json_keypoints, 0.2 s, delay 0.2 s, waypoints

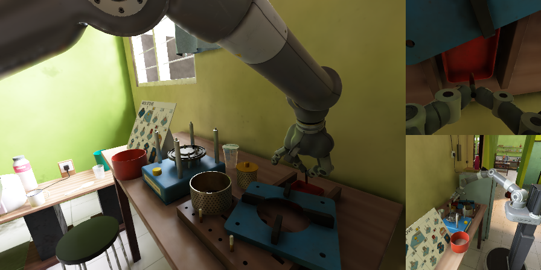R 810 -308 117, 44 9 -89, 19 96 19, 1, tips 0 -14 175, 30 94 177, 0 11 177, -30 93 177. Base. Camera 233 -449 400, 67 69 -28, 70 -71 -7
{"arm": {"points": [756.9, -318.5, 224.1, 807.8, -318.1, 114.9, 811.9, -297.8, 118.9], "thumb": [0.0, -13.6, 175.5], "index": [30.3, 94.2, 176.8], "middle": [0.0, 10.8, 177.5], "ring": [-30.3, 93.3, 176.9]}, "base": [0.0, 0.0, 0.000]}

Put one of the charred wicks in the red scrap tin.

{"arm": {"points": [760.0, -315.0, 210.1, 811.0, -314.1, 101.0, 814.9, -294.9, 104.8], "thumb": [0.0, -1.5, 170.7], "index": [30.3, 94.0, 176.9], "middle": [0.0, -9.2, 167.3], "ring": [-30.3, 93.6, 176.8]}, "base": [0.1, 0.0, 0.000]}
